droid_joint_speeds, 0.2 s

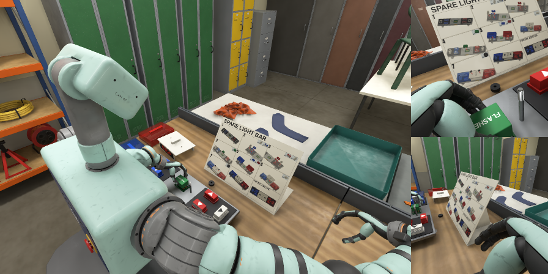R joints 42 62 -17 41 162 -131 7, 440 -452 215, -45 54 -71, 76 64 0, 49, tips 12 8 105, 18 70 106, 3 70 105. L joints -1 50 -32 133 40 -61 82, 326 153 82, 0 -51 -86, -100 -1 0, 35, tips 12 -13 105, 18 -60 105, 3 -61 105. Torso joints 355. Base. Camera -92 -409 806, 59 57 -57, 69 -72 -1

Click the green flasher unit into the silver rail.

[0.01, 0.00, 0.00, -0.01, 0.00, 0.00, 0.00, 0.39, 0.000, 0.000, 0.000, 0.000, 0.000, 0.000, 0.000, 0.000, 0.000, 0.10, -0.01, -0.05, -0.06, 0.08, -0.06, -0.02, 0.75, 0.000, 0.000, 0.000, 0.000, 0.000, 0.000, 0.000, 0.000, 0.000, 0.000, 0.000, 0.000, 0.00]
